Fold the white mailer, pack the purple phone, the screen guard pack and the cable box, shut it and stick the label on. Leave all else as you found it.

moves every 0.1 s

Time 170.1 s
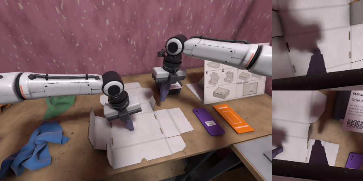C540 R533605347496600500598504520000e592535296 L495621317519598504596481520000e414540288 E494540

R526511459
R523515453499500499500
R523514452e535503476
R523514453499500499500e532502475
R522514453e530505474
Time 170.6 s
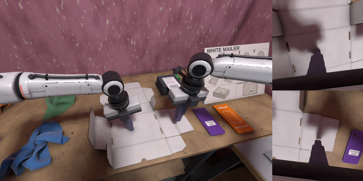C540 R547611322499600501598501520000e612536284 L495621317519598504596481520000e414540288 E494540

R522515453e528505472
R521516455499500499500e526506472
R512520469
R503523485
R500515496
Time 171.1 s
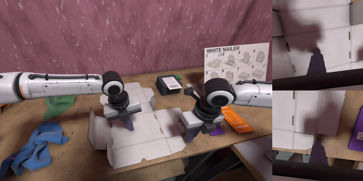C540 R554622303500600501598500520000e622540273 L495621317519598504596481520000e414540288 E494540

R500505499
hold
hold
R495502500
R491500500
R491495500
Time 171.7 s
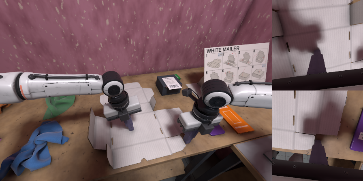C540 R553622302500600500598500520000e621541274 L495621317519598504596481520000e414540288 E494540

R495488500
R494483500
R492481500
R489482499
R486483498
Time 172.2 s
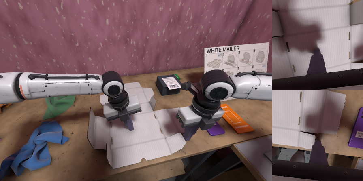C540 R550614302501600500598499520000e619538276 L495621317518598504596481520000e414540288 E494540

R482484497500499502500
R477487497499499503500
R470492495499500507500
R466497494498500510500e493499507
R465502493497500512500e496501505
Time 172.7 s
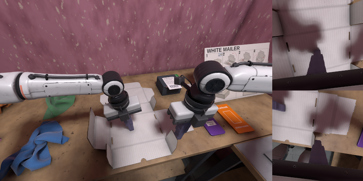C540 R538607299493600499598507521000e615535281 L495621317519598504596481520000e414540288 E494540

R465508493497500513500
R468517493497500513500
R472522494497500513500
R475523495497500512500
R481518496498500509500
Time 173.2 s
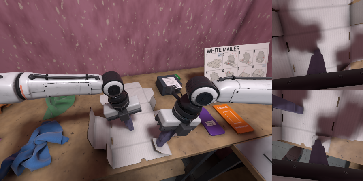C540 R522615296473596494594528520000e613543283 L495621317519598504596481520000e414540287 E494540

R504497502501500499500
R530476507503500488500
R543469510504500483500
R546473512503500483500e504477494
R546483517503500486500e506483491
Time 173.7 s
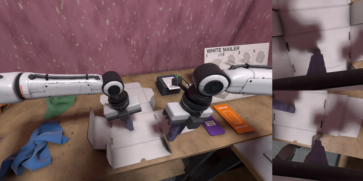C540 R535607299488599498597512521000e615536280 L495621317519598504596481520000e414540288 E494540

R544494524502500489500
R540506532
R534514539500500497500
R532518541
R531518542501500498500
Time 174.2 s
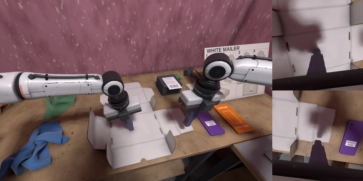C540 R555610316498600499598502521000e619537276 L495621317519598504596481520000e414540287 E494540

R531518541
R528519539
R518522527501500499500
R506524512e495505506
R500516504
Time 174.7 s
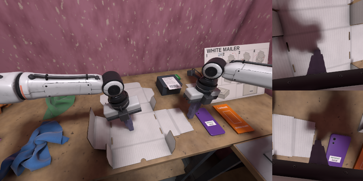C540 R567621332499600499598501521000e618542278 L495622317519598504596481520000e414541287 E494540

hold
hold
R497502500
R494502499
R492502498
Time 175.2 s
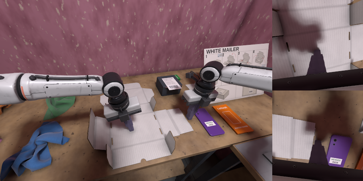C540 R567623332500600500598500521000e617542279 L495622317518598504596481520000e414541288 E494540

R492500498
R493494499
R495486499
R493482499
R491481498
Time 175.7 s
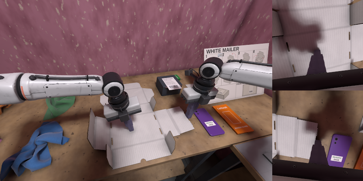C540 R564618331501600500598499520000e617540279 L495622317518598504596481520000e414541288 E494540

R488481498
R484482497
R479484496
R475487495e492492507
R470492494499500502500e488492510
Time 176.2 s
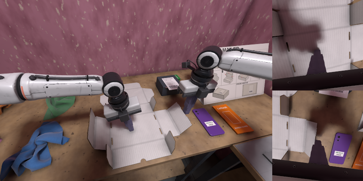C540 R559609330501600500598499520000e614537282 L495622317518598504596481520000e414541288 E494540

R467500493499500504500
R470510494498500510500
R477516495497500516500
R497518499496500517500
R514519503496500515500
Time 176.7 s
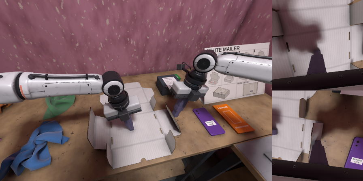C540 R546612328482598496596518520000e615540281 L495621317519598504596481520000e414540288 E494540

R514522504497500513500
R506523502498500511500
R501510501499500507500
R498495500
R496486500
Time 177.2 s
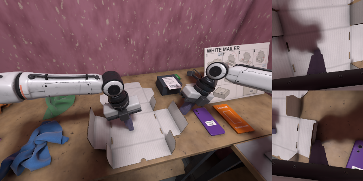C540 R550618328466594493592534519000e620545276 L495621317519598504596481520000e414540287 E494540

R494484499
R491483498
R488482498
R485483497
R483484496e494491506
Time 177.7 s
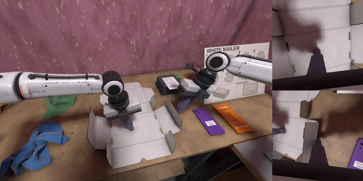C540 R546610328467594493592534519000e618542277 L495621317519598504596481520000e414540287 E494540

R480486496
R478489496
R477492495
R476495495
R476498495
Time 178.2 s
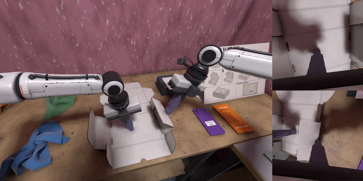C540 R535603325467594494592534519000e614539282 L495621317519598504596481520000e414540288 E494540

R478499496500499500510
R490492498501493500509
R502483501502487499517
R508480502503485498500
R507480500503485498529e497487501
